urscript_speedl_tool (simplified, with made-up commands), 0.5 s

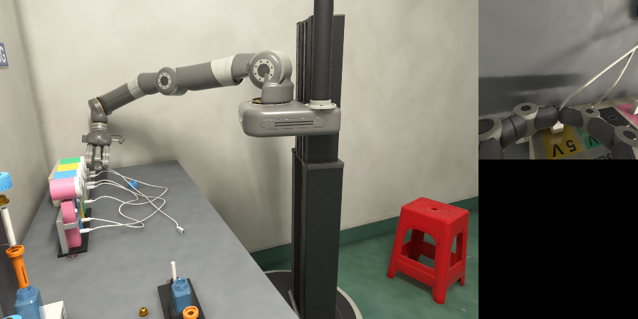R -612 416 1322, -3 93 -37, 37 -34 -86, 0, tips 0 -12 158, 30 127 155, 0 9 161, -30 130 152. Base. Camera 462, -1 28 96, 100 4 0

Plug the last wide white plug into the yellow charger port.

speedl(in_tool([0.001, 0.004, 0.001, 0.00, 0.00, 0.00]), a=5)
rq_move(255)
set_thumb([0.000, 0.000, 0.000])
set_index([0.000, 0.000, 0.000])
set_middle([0.000, 0.000, 0.000])
set_ring([0.000, -0.009, 0.008])
set_base([0.000, 0.000, 0.000])
